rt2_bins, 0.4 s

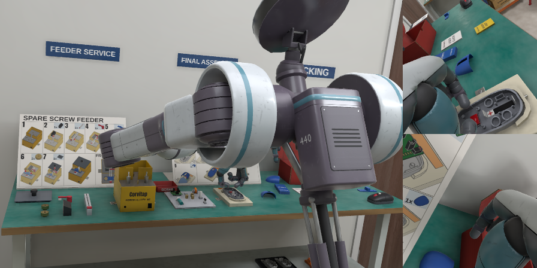R 868 -479 122, -10 -18 -98, 86 -50 0, 40, tips 21 16 153, 21 100 155, 9 54 93. L 690 -166 41, 0 -1 -100, -1 100 -1, 9, tips 24 -38 133, 26 -79 135, 9 -54 92. Base. Camera -741 604 563, 90 -39 -19, -38 -92 9

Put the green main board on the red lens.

0 128 128 128 128 128 128 168 128 128 128 128 128 128 128 128 128 137 128 141 128 128 128 236 128 128 128 128 128 128 128 128 128 128 128 128
